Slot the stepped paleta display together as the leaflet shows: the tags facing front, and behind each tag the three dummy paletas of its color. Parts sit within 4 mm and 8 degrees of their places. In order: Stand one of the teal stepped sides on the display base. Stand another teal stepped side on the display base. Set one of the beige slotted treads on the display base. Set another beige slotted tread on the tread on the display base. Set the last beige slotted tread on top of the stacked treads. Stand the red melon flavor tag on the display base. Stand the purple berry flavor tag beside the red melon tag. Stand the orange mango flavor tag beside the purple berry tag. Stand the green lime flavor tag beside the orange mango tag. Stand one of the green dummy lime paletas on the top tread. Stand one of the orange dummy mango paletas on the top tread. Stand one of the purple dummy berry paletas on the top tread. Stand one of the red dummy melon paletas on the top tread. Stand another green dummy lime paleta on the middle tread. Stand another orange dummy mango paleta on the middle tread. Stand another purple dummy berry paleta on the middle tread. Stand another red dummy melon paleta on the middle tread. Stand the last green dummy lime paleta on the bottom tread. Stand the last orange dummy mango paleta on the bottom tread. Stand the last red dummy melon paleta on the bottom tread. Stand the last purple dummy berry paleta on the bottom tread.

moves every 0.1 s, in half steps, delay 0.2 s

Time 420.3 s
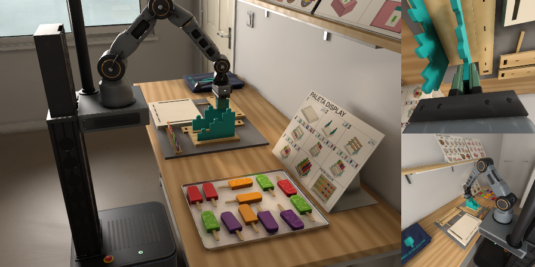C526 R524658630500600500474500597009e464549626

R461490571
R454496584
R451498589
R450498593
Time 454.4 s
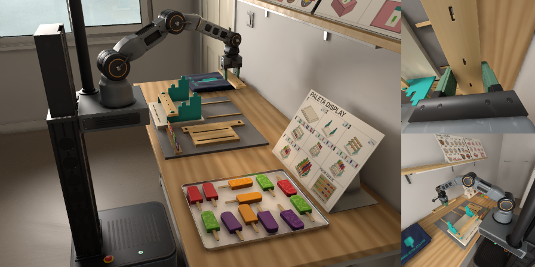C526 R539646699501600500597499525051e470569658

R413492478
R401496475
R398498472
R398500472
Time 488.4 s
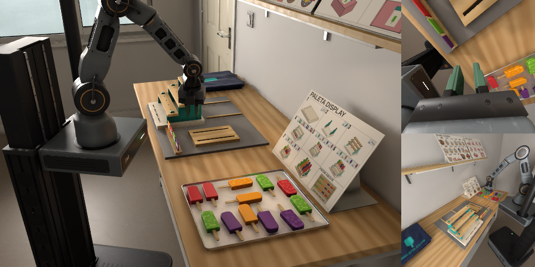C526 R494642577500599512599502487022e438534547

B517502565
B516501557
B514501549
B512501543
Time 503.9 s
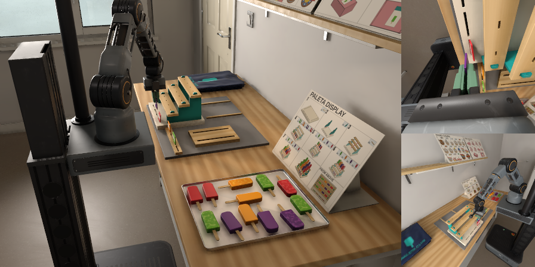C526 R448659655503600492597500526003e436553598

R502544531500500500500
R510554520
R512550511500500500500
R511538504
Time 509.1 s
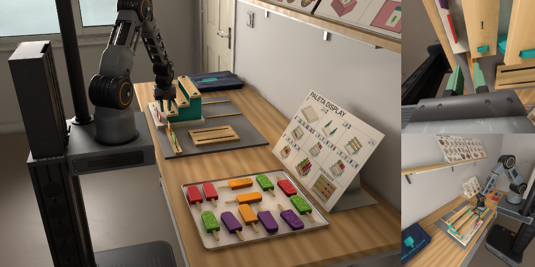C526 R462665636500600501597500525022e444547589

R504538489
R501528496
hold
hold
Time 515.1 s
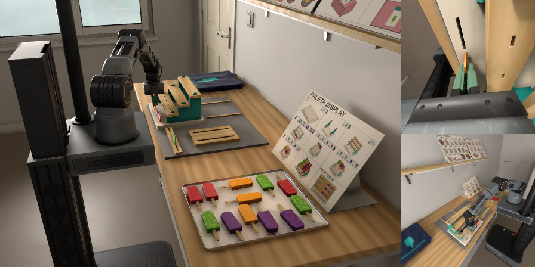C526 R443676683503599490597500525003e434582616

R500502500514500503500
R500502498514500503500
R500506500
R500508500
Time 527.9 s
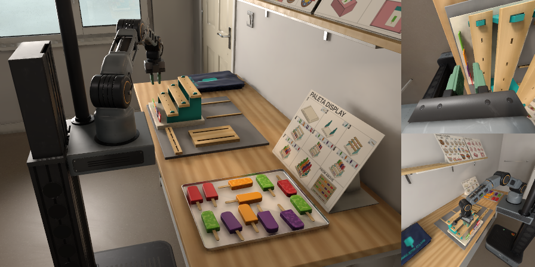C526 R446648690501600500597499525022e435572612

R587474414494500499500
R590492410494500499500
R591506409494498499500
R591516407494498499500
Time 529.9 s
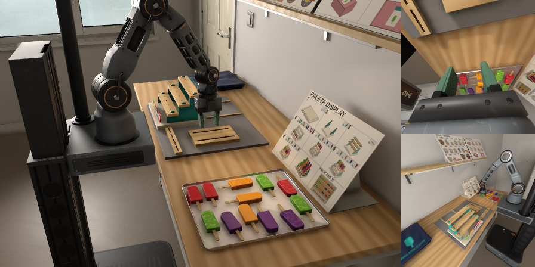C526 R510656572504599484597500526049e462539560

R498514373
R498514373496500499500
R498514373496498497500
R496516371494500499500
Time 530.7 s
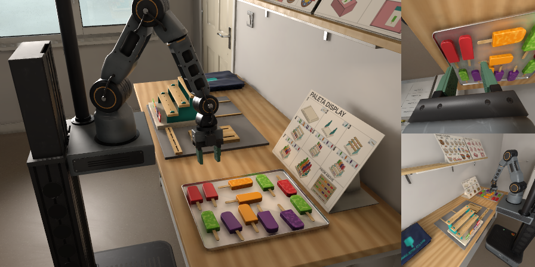C526 R508662516506598479596500526049e466540536

R499526377
R498536383496500499500
R500548404496500499500
R500556433
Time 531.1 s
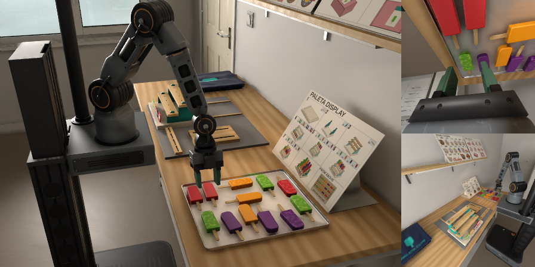C526 R507668488506597477596500526049e468544521

R501554457
R503546478498500498500
R502532492
hold
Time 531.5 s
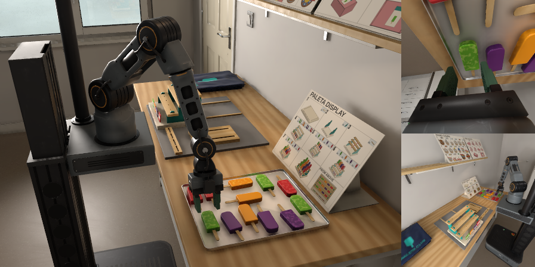C526 R506679475506597476596500526049e473554509

R502502500
hold
hold
R500502498
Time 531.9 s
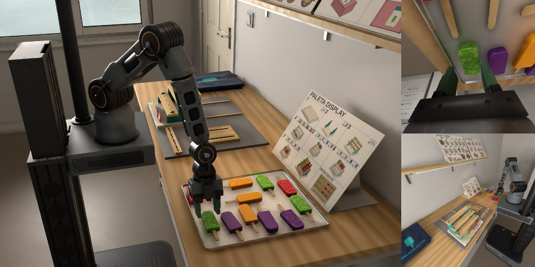C526 R507682474507597476596500526049e475557507

R502506498
R507508497500502500500
R507508497
R507510497
R504510499498500500500
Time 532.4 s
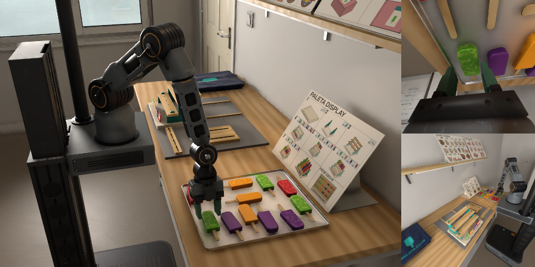C526 R507683474507597476597500526049e476558506

R502510500
R500510500
R500510500
R500510500
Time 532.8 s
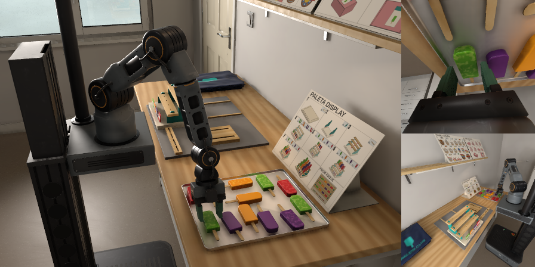C526 R508685474507596475597500526049e477560506

R500512500
R500512500
R500512500
hold
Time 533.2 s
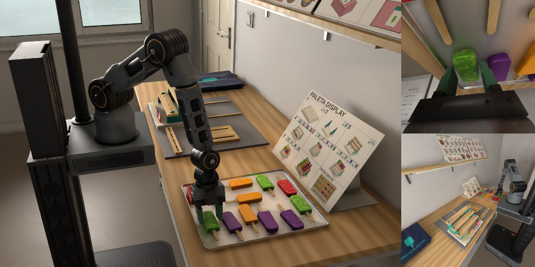C526 R508688474507596475597500526049e479562505

hold
R500500500502500500460
R500500500502500500460
R500500500500500500460
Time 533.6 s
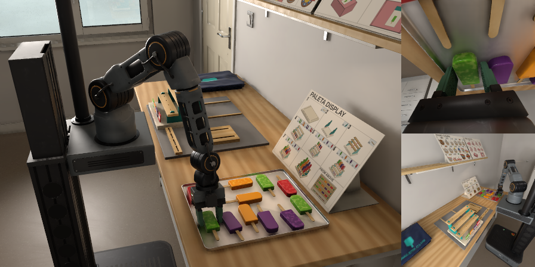C526 R508689474507596474597500526049e479563504

hold
R500500500500500500460
R500500500500500500490
R500500500500500500490
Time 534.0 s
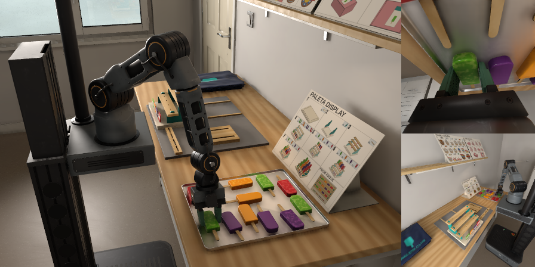C526 R508689474507597475597500526040e479563504

R500500500500500500490
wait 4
R500478500
R500456502
R502446509499502496500
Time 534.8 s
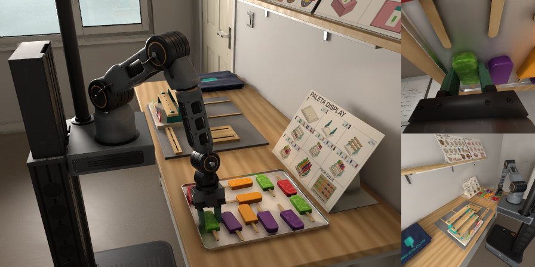C526 R508689474507597475597500526039e479563504

R506448522499502494500
R511454545502502490500
R516458571507502487500
R519468594511502486500
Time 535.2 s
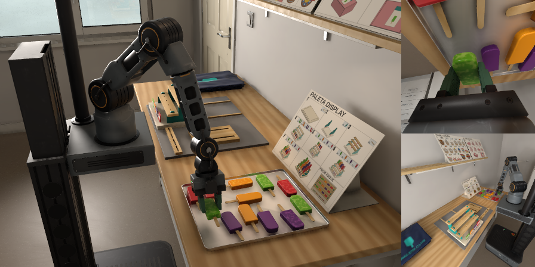C526 R509678477510596475597496524039e474555509

R522476611515502485500
R524480621518500483500
R525482624518498483500
R525482624516498483500
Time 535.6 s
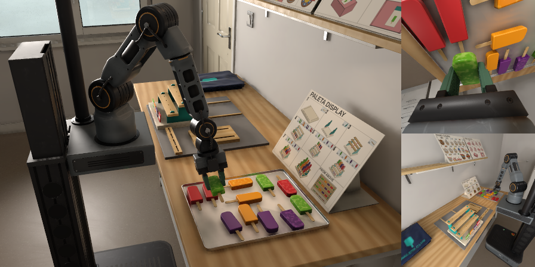C526 R514670499521596483596483522039e471547520

R525482628518498483500
R524482630518496483500
R525482628518494481500
R523484625518496481500
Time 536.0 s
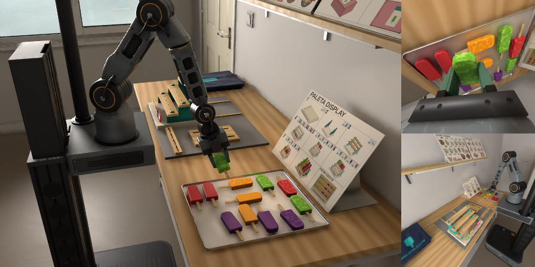C526 R520666527533594495593468521039e469542533

R523482625518496481500
R525480628520496482500
R523478627520496482500
R518478628520498482500
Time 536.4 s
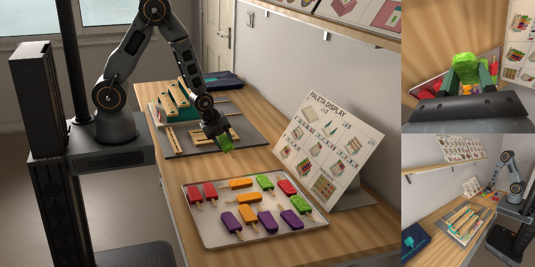C526 R525661554546589509587453518039e468540545

R516476628522500482500
R512474627524500484500
R508474628526502485500
R504472629526504483500
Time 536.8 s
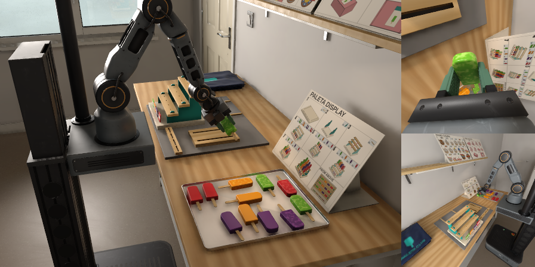C526 R529656582557579522580440510039e466541556

R498472628526506483500
R492472625528506485500
R488470624530508486500
R483468623531510488500
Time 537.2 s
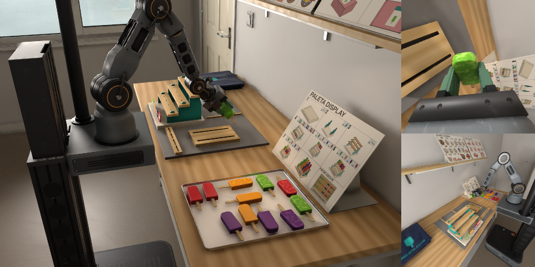C526 R529650610566567534572431495039e463543567

R475470621531512488500
R469468620531514488500
R462468615533514490500
R454466613534514493500
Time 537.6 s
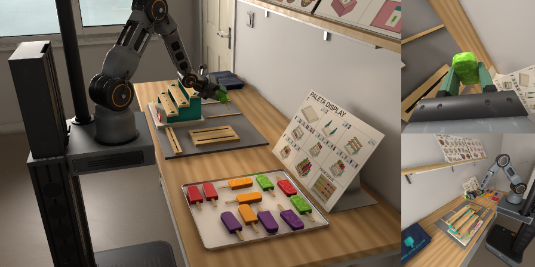C526 R524643637575552542564429473039e459546579

R447466607534516493500
R440468604536518495500
R435468599535520497500
R431468596537522499500
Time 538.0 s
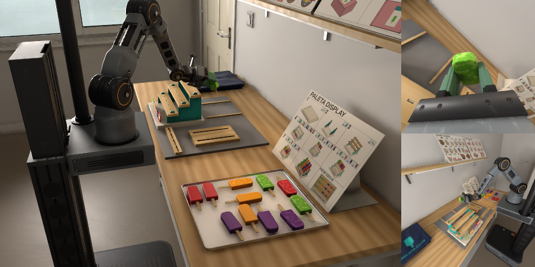C526 R513636661583536543556436447039e451551591

R429468596540522502500
R429468596543524507500
R429470594545526509500
R435474587543526511500
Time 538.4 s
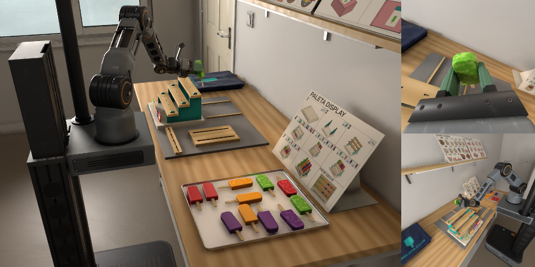C526 R498629683589525538545457422039e441558602

R441478578540524512500
R456486562536518512500
R470496547529512510500
R486508528517508508500
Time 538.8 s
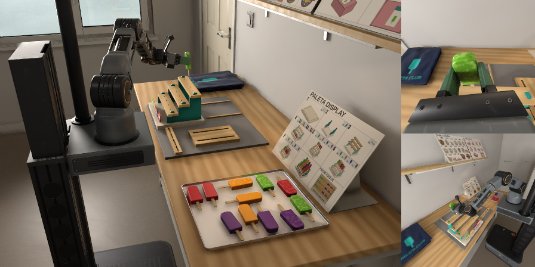C526 R484623701593524527531488406039e433571612

R495516515507506504500
R501512506504502501500
R502504502
hold
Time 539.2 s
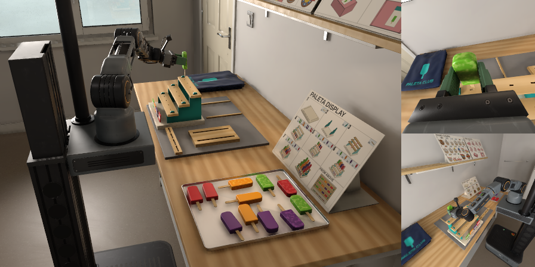C526 R481626707594525524525500403039e431581616

hold
R500500500
R500502500
R498506502
R498508502
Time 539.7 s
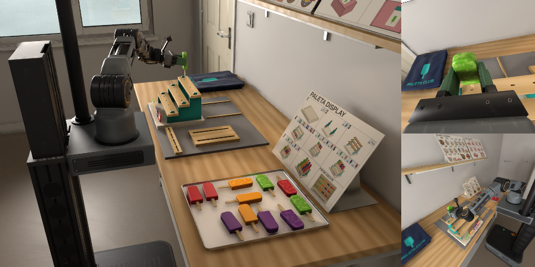C526 R481626707593525525526501403039e431581617

R498508502
R500506500
R500508500
R500508500
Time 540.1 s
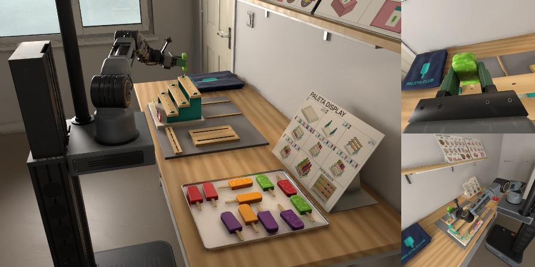C526 R481628707593525525526501403039e430583617

R498506500
R498504500
R500506500
R500508500
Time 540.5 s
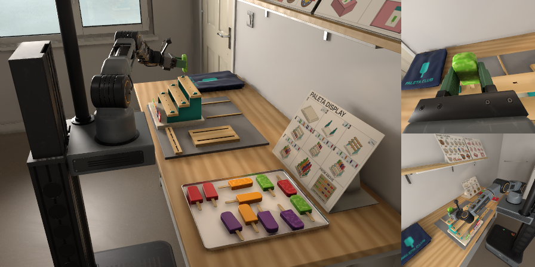C526 R481629708593525525526501403039e430584617

R500510500
R500508500
R500508500
R500506498
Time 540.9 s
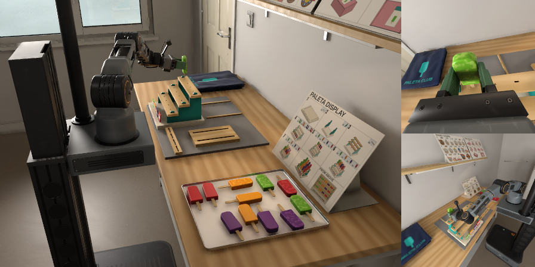C526 R481631708593525525526501403039e430585618

hold
hold
hold
R500510500
R500524500
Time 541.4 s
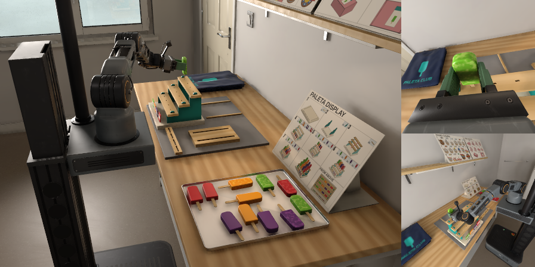C526 R481632708593525525526501403039e430586618

R500532500
R500530500
R500524500
R500516500502498500510
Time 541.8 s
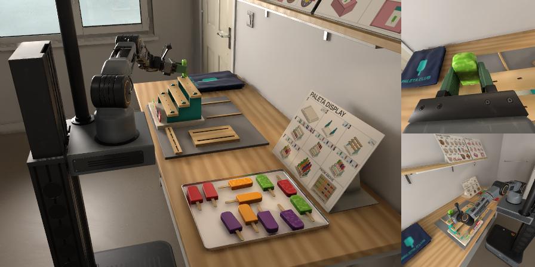C526 R481637708593525525526501403039e430589619

R500508498500498500509
R500502498500500500500
hold
hold
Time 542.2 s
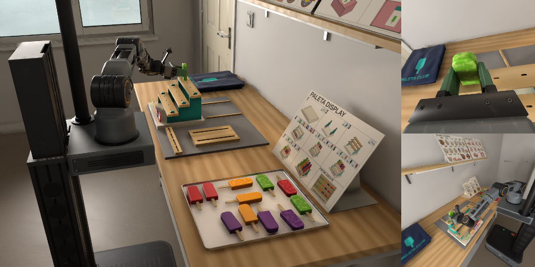C526 R481640708593525526526501404039e430591619

hold
R496498499
R481494494
R463486490
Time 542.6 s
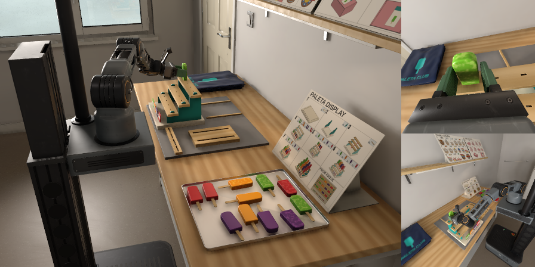C526 R481641708593525526526501403048e430591619

R457472489
R464462488
R477460485496498499500
R488466477492492498500
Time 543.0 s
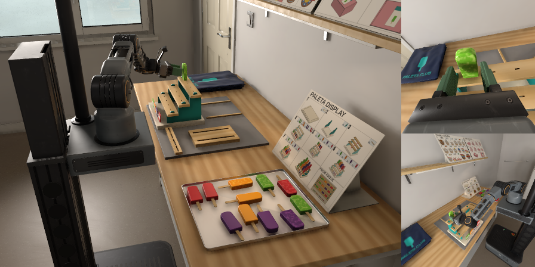C526 R474637706593525526526501404048e427586618

R502480460485486501500
R515496438479482502500
R530510414474478505500
R540522396472476508500
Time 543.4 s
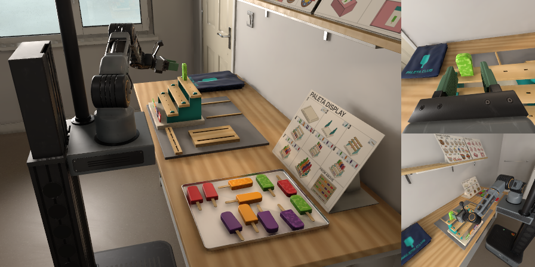C526 R471631700592527530532495405048e426574613

R547530383472476515500
R549534373474478519500
R549534371475484523500
R550536369478488526500
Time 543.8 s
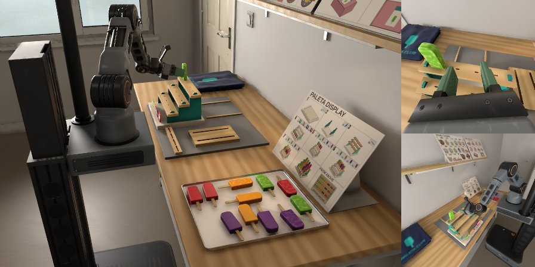C526 R479635679583539540550480416048e432555601

R550536369482492529500
R548536369483496531500
R548534369485502532500
R548534369487506532500
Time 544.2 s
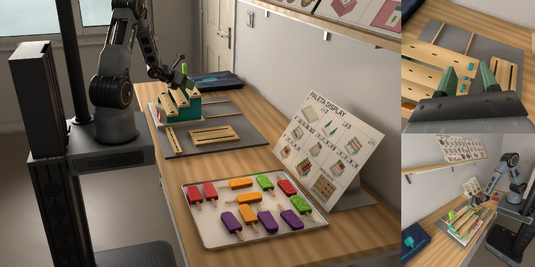C526 R490643650570560540563477425048e441543586

R548534369489510534500
R548534367491516535500
R548532367491520533500
R547532371493520533500
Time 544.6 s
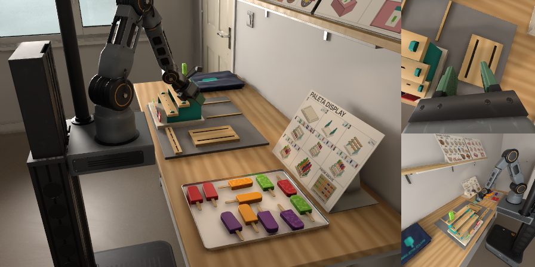C526 R500650621553579532565486425048e449538572

R548534369495522534500
R550536369495524534500
R550536369495522532500
R548536369495522532500
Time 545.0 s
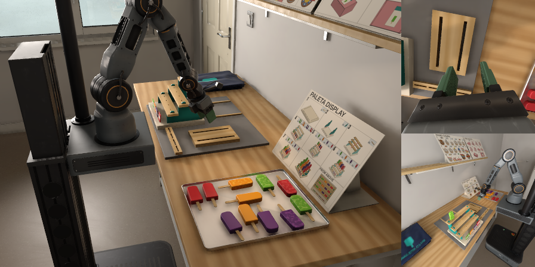C526 R510657592535592520555497417048e458538561

R548534369496520530500
R549532371496518528500
R552532370494516527500
R551530372493512525500
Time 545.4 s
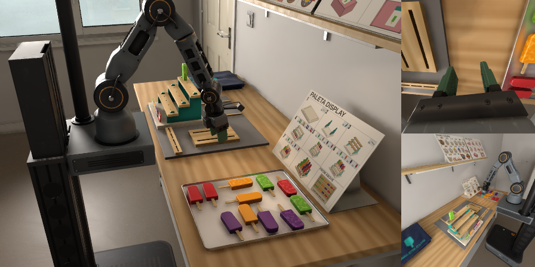C526 R521664564514598514541507409048e471543550

R551530372489510522500
R551532372487508522500
R550532376485506521500
R550530380484504519500
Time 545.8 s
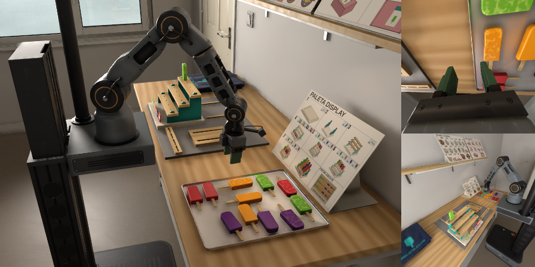C526 R531671534495600508530510405048e483554536

R544530397483502515500
R535530421485502511500
R524532452490500508500
R513532476495500505500
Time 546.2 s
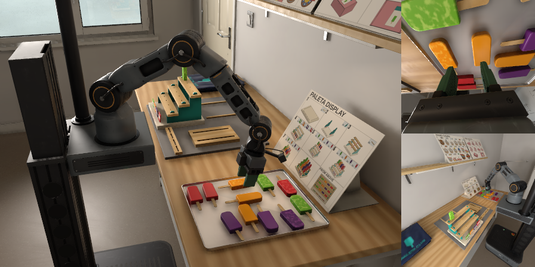C526 R540677508479598498525503403048e493569525

R508520493
hold
hold
hold
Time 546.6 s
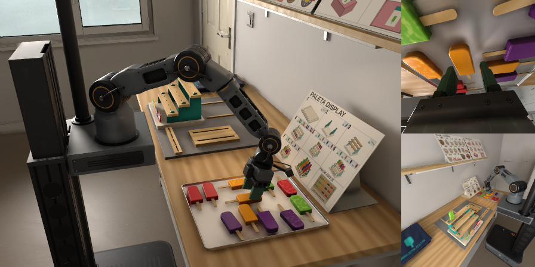C526 R543683501474596494524500403048e496578522

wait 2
R500502502
R499504504
R496506507
R496508509
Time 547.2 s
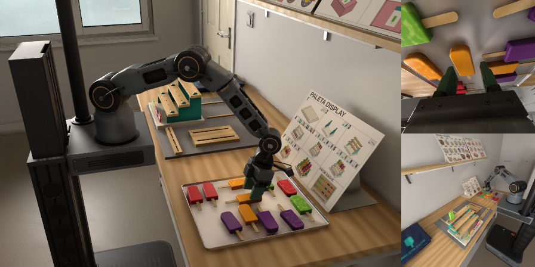C526 R543683501475597494525500403048e496578522

R496508507
R497508504498500500500
R500510500
R500512500
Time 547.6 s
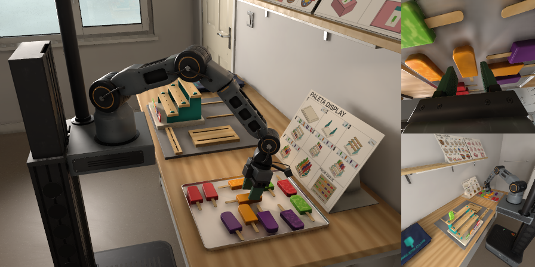C526 R543684503475597494525500403048e497578523

R500512500
R500512500
R500510500
R500510500
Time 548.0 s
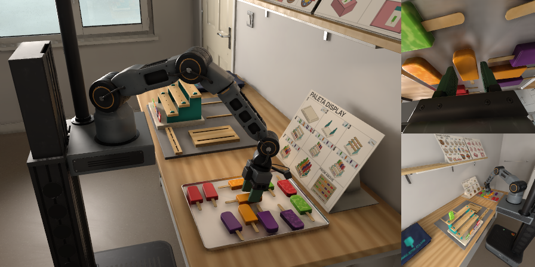C526 R543687503475597493525499403048e497580523

R500510500
hold
hold
hold
